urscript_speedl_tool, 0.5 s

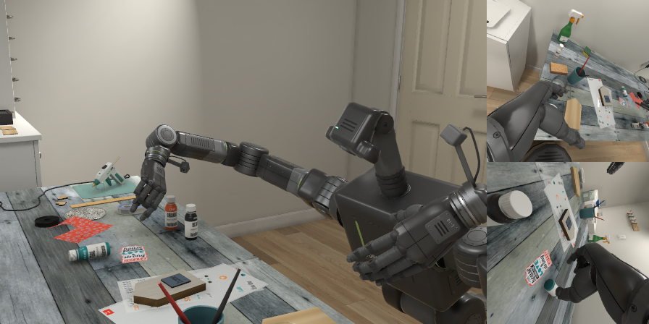R -270 438 1289, -54 79 -30, 51 3 -86, 37, tips 15 11 124, 15 82 126, 6 44 74, -10 40 66, -22 39 60. L 217 306 779, -43 47 77, 68 -39 62, 96, tips 15 12 123, 21 -106 124, 4 -106 125, -13 -107 122, -28 -104 102. Camera 1304, 0 23 97, 100 -1 0

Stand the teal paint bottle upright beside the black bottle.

speedl(in_tool([-0.120, 0.001, 0.186, 0.10, -0.11, -0.07]), a=5) # right
rq_move(157) # right
set_thumb([0.000, 0.000, 0.000]) # right
set_index([0.000, 0.000, 0.000]) # right
set_middle([0.000, 0.000, 0.000]) # right
set_ring([0.000, 0.000, 0.000]) # right
set_little([0.000, 0.000, 0.000]) # right
speedl(in_tool([0.000, 0.000, 0.000, 0.00, 0.00, 0.00]), a=5) # left
rq_move(0) # left
set_thumb([0.000, 0.000, 0.000]) # left
set_index([0.000, 0.000, 0.000]) # left
set_middle([0.000, 0.000, 0.000]) # left
set_ring([0.000, 0.000, 0.000]) # left
set_little([0.000, 0.000, 0.000]) # left
